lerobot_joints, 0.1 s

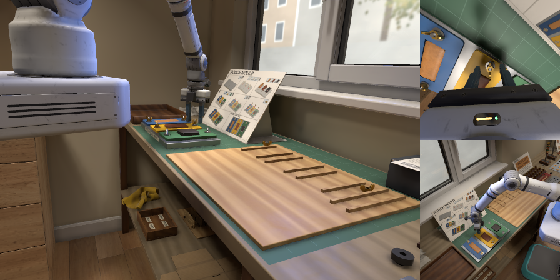R joints -26 62 81 0 38 2, 621 276 61, 0 0 -100, 40 -92 0, 44. Torso joints 610. Base. Camera -95 -633 270, 64 73 -24, 76 -65 5
{"j1.pos": -26.1, "j2.pos": 61.9, "j3.pos": 80.6, "j4.pos": 0.3, "j5.pos": 37.7, "j6.pos": 2.3, "grip.pos": 40, "t1.pos": 609.6, "forward.pos": 0.0, "left.pos": 0.0, "turn_left.pos": 0.0}

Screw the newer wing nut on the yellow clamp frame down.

{"j1.pos": -26.3, "j2.pos": 60.9, "j3.pos": 81.9, "j4.pos": 0.2, "j5.pos": 37.5, "j6.pos": -8.0, "grip.pos": 40, "t1.pos": 609.6, "forward.pos": 0.0, "left.pos": 0.0, "turn_left.pos": 0.0}
